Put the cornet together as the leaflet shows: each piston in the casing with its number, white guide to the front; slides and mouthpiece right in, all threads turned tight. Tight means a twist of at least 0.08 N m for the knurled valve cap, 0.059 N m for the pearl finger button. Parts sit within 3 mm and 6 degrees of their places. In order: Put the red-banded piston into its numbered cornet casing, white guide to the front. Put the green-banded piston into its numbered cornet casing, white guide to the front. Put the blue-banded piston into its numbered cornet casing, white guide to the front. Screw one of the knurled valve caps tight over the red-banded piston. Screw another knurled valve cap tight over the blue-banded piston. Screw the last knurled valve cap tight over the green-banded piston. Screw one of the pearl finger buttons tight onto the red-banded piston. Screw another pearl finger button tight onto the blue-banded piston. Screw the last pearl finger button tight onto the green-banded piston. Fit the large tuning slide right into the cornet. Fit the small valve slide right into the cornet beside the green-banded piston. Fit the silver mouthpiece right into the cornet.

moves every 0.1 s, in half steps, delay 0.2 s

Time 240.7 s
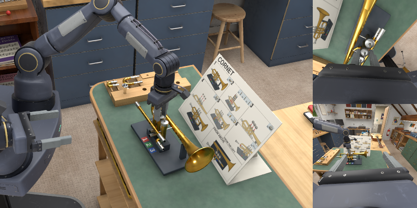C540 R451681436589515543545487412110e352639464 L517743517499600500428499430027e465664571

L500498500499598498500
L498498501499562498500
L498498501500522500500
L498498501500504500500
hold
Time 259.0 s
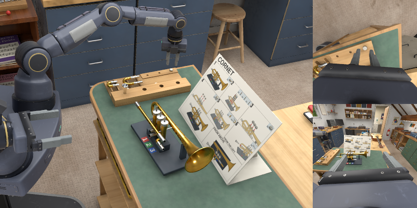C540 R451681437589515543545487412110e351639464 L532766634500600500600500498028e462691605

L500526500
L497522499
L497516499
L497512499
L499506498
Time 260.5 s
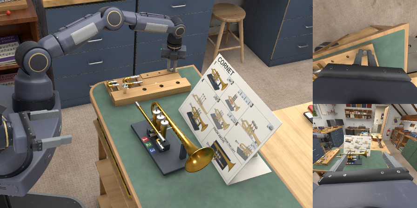C540 R451681437589515543545487412110e351639464 L532775634500600500600500498016e463695605

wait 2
L497466499
L498432497501498497500
L497406483505494492500
L494398468508490486500
L493400448509488477500e440384491
L493406429510486470500
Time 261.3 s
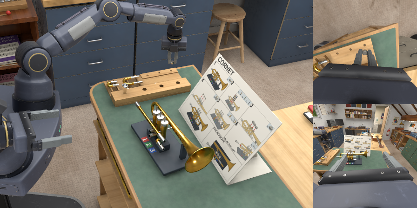C540 R451681437589515543545487412110e351639464 L532760632504600502600496501016e460685605

L490412414509486466500
L487426404507486470500
L483434395499484477500
L482438389491484486500
L480448390488486496500
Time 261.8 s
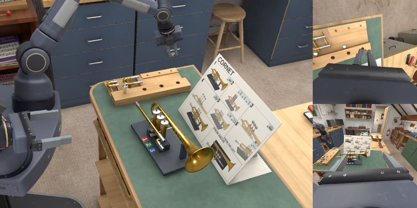C540 R451681437589515543545487412110e352639464 L531737610530595513594468513016e442655597

L480454382486486497500e476472473
L478458379485484498500
L476462380484484501500
L476466376483484503500
L476472376485486507500
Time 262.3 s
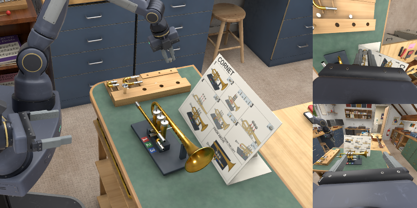C540 R451681437589515543545487412110e352639464 L526724579534594506589466530016e433644587

L474480377487486517500
L471488376489484528500
L470498377493484533500e559518455
L468508378497486533500e564526448
L472528395500488526500e558528447
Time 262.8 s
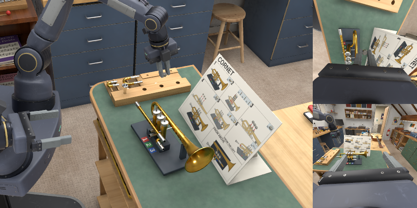C540 R451681436589515543545487412110e351639464 L519718545518598499587484547016e437642578

L480548420502490518500
L488552455501492509500
L495544484499496503500
L497524499
L497508502
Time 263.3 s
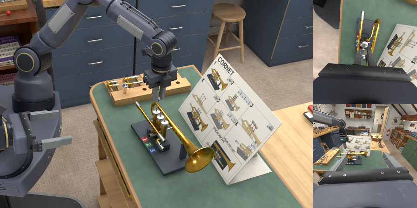C540 R451681436589515543545487412110e351640464 L514729523500600500583500555016e451649566

hold
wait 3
L498498501
L499498503
hold
hold
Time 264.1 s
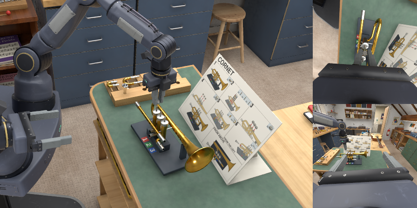C540 R451681436589515543545487412110e351640464 L514731523500600500583500555016e452649565

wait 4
L497502499
L496506500
L497508502
L498510501
L497510499
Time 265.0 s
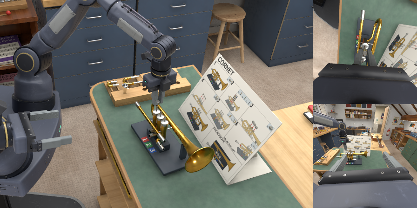C540 R451681436589515543545487412110e351640464 L514732524500600500583500555016e452649565

L496508500
L498506501
L498504501
L498502501
hold
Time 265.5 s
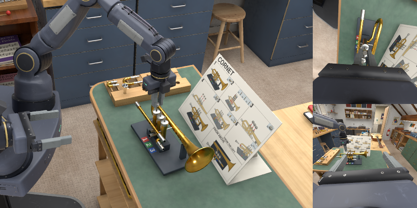C540 R451681436589515543545487412110e351640464 L514735524500600500583500555016e453650565

hold
hold
L497498499500544500500
L497500499500588500500
L497500499500600500500e510514524
L497500499500600500500
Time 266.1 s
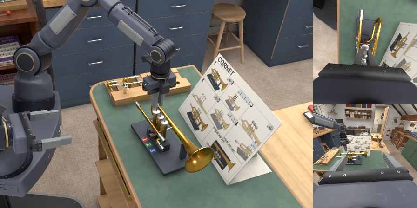C540 R451681436589515543545487412110e351640464 L514735524500600500590500544016e453650566

L498498501498604501500
L498498501498604501500
L498498501500600500500
L497498499499602498500e511516521
L497498499499604498500
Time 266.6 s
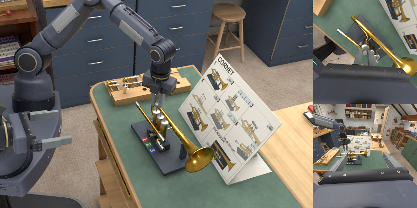C540 R451681436589515543545487412110e352639464 L514735524499600500587500450016e456654571

L498498501500604500500
L498498501500604500500
L498498501500600500500e510520520
L498500501500602500500
L498500501500602500500
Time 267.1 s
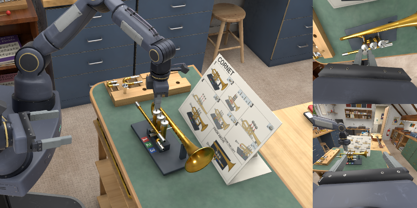C540 R451681436589515543545487412110e352639464 L514735524500600500507500400016e458658576

L498498501500604500500
L498498501500602500500e511522517
L498498501500602500500
L498498501500602500500
L498498501500600500500e510522512
